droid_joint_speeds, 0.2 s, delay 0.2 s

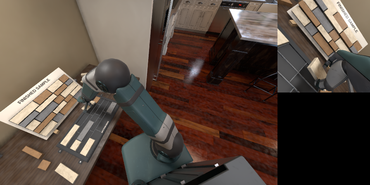R joints -39 36 107 -1 -14, 511 376 894, 12 -9 -99, 64 77 0, 23, tips 15 20 124, 15 71 125, 6 45 62. Torso joints 629. Base. Camera 10 148 1573, 57 -20 -80, -33 -94 0

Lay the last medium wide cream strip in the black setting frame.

[0.00, 0.02, -0.03, 0.01, 0.00, 0.92, 0.000, 0.000, 0.000, 0.000, 0.000, 0.000, 0.000, 0.000, 0.000, 0.000, 0.000, 0.000, 0.00]
